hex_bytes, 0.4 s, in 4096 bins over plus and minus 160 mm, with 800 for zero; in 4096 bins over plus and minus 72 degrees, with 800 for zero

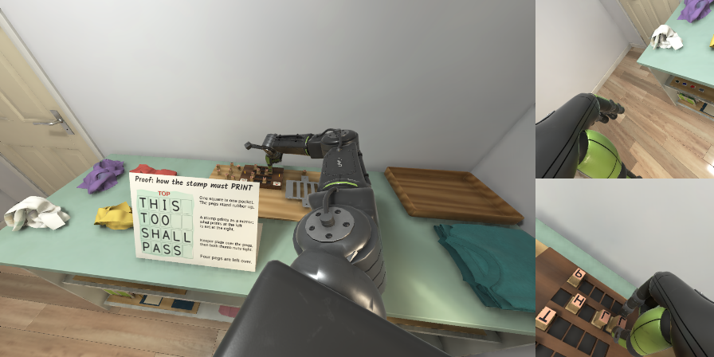R 16 547 728, 0 100 -1, 15 1 99, 4, tips 15 33 124, 16 59 126, 7 45 63, -10 42 56, -22 41 51. L -570 245 -70, 0 100 0, 87 0 -50, 96, tips 15 12 123, 21 -106 124, 4 -106 125, -13 -107 122, -28 -104 102. Base. Head -60 40. Camera 619, 0 65 76, 100 0 0

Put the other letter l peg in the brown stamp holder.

7FC802872800800800FFF800800800800800800800800800800800800800800800800800800800800800000800800800800800800800800800800800800800800800800800800800800
